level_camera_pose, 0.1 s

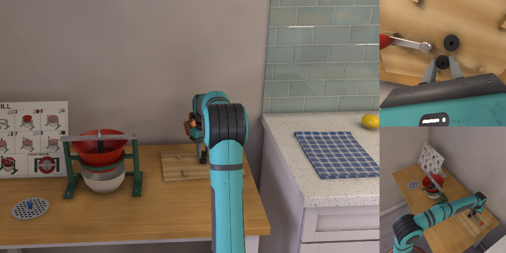R 55 873 1532, 0 100 0, -84 0 -55, 31. Camera 902, 0 44 90, 100 0 0
R514718633500600500416500445031

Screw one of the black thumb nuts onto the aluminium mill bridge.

R512709632500600500421500439021
